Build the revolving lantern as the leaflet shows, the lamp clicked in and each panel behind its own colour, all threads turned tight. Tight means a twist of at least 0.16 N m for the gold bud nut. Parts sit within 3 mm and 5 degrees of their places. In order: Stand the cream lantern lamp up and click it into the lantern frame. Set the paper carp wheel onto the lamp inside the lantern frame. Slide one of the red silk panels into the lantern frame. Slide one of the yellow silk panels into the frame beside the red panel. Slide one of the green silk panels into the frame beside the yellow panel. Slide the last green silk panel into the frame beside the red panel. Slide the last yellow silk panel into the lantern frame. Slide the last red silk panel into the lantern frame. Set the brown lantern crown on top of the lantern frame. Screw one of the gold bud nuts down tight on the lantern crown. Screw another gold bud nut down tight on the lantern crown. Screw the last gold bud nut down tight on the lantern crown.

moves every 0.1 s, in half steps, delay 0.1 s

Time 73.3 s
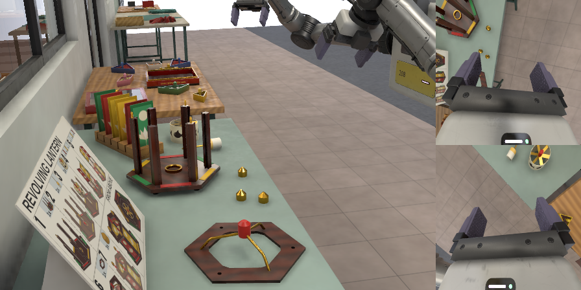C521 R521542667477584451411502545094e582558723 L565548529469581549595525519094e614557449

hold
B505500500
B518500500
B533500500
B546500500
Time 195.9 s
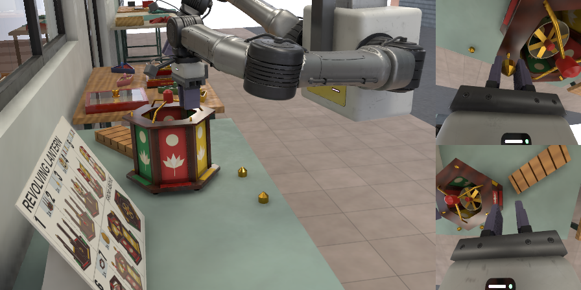C521 R459556602450585485470500596027e500509688 L477577539500600500459500591025e521541470

L502502500
L502506500
L500510500
L500510500
L500510500
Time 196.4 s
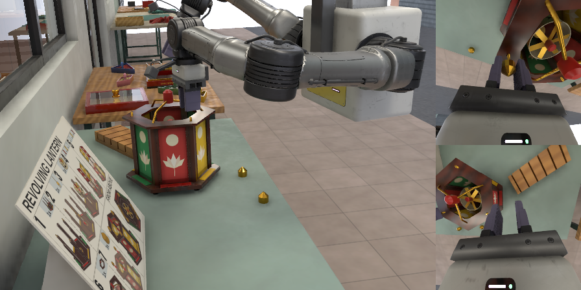C521 R459556602450585485470500596027e500509688 L477579539500600500459500591025e521542470

L500512500
L500512500
L500512500
L500512500
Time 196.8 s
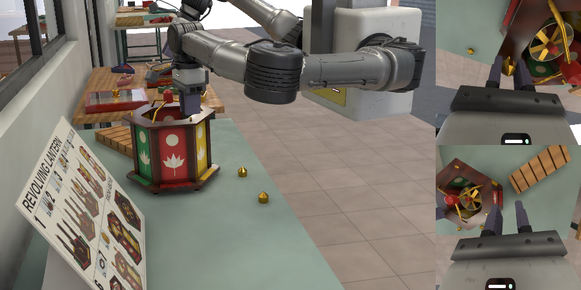C521 R459556602450585485470500596027e500509688 L477581539500600500459500591025e521543470

L500510500
L500510500
L500510500
L500512500
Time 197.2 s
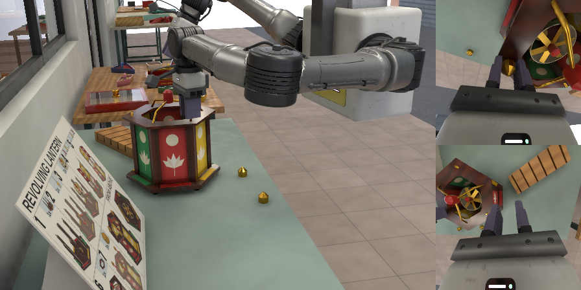C521 R459556602450585485470500596027e500509688 L477584539500600500459500591025e520545470

L500512500
L500510500
L500510498
L500500500
hold
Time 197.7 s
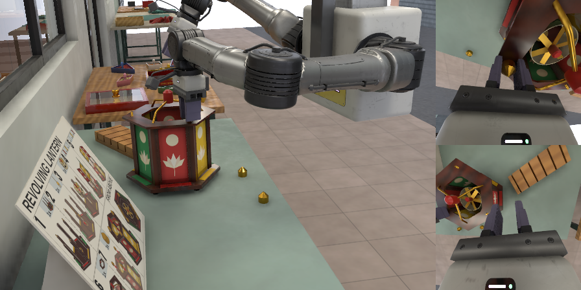C521 R459556602450585485470500596027e500509688 L477585539500600500459500591025e520546470

hold
hold
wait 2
L500500498500548498500
L500500498500596498500
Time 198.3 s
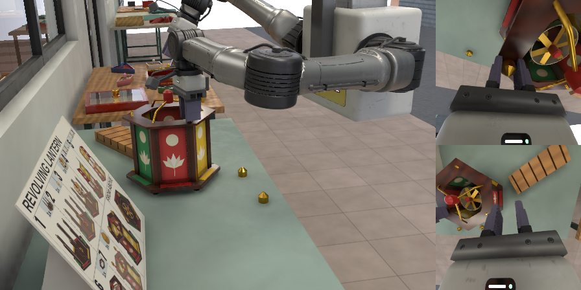C521 R459556602450585485470500596027e500509688 L477585539500600500459500591025e520546470

L500500498500614500500
L500500498500616500500
L500500498500616500500
L500500498500616500500
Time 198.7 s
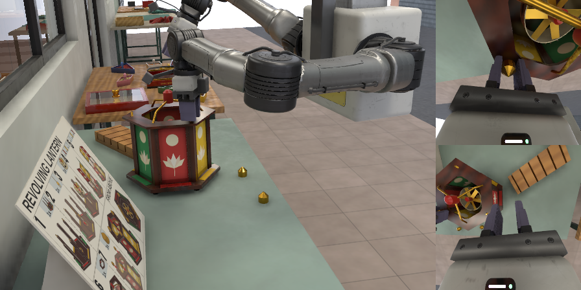C521 R459556602450585485470500596027e500509688 L477585539501600500536499593025e520547470

L500500498500618500500
L500500498500618500500
L500500498500616500500
L500500498500616498500
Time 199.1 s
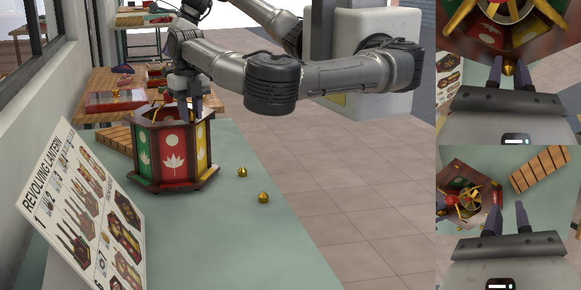C521 R459556602450585485470500596027e500509688 L477585539501600500595500532025e520549470

L498500498500616498500
L498500498502618500500
L498500498502616500500
L500500500500616500500
